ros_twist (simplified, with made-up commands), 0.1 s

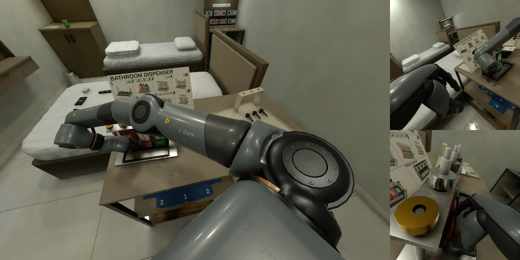R 584 -24 48, 25 -22 -94, -60 -80 2, 28, tips 17 15 124, 26 75 125, 6 45 64, -14 43 57. L 617 356 304, -16 -30 -94, -68 72 -12, 12, tips 17 -26 124, 25 -67 125, 6 -44 75, -13 -40 66. Base. Head -38 48. Camera 113 -48 565, 53 -41 -74, -62 -79 0

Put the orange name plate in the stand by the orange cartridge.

right_twist: {linear: {x: 0.001, y: -0.005, z: -0.006}, angular: {x: 0.00, y: 0.00, z: 0.00}}
right_gripper: {position: 0.013}
right_thumb: {thumb_x: 0.000, thumb_y: 0.000, thumb_z: 0.000}
right_index: {index_x: 0.000, index_y: 0.000, index_z: 0.000}
right_middle: {middle_x: 0.000, middle_y: 0.000, middle_z: 0.000}
right_ring: {ring_x: 0.000, ring_y: 0.000, ring_z: 0.000}
left_twist: {linear: {x: 0.000, y: 0.000, z: 0.000}, angular: {x: 0.00, y: 0.00, z: 0.00}}
left_gripper: {position: 0.012}
left_thumb: {thumb_x: 0.000, thumb_y: 0.000, thumb_z: 0.000}
left_index: {index_x: 0.000, index_y: 0.000, index_z: 0.000}
left_middle: {middle_x: 0.000, middle_y: 0.000, middle_z: 0.000}
left_ring: {ring_x: 0.000, ring_y: 0.000, ring_z: 0.000}
cmd_vel: {linear: {x: 0.000, y: 0.000}, angular: {z: 0.00}}
head: {pan: 0.00, tilt: 0.00}
